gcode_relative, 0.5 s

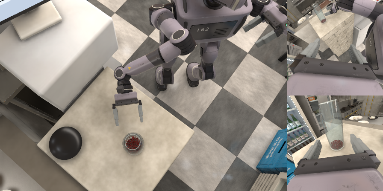R 556 -448 108, 98 2 -17, 3 -100 0, 94. L 305 78 280, 30 -80 -51, -90 -6 -42, 94. Camera 741 -410 1128, -28 3 -96, 12 99 0

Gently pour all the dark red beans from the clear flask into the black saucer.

T1 G91 G1 X32.0 Y4.8 Z-10.0 A-0.1 B-0.5 C0.5 S94.0
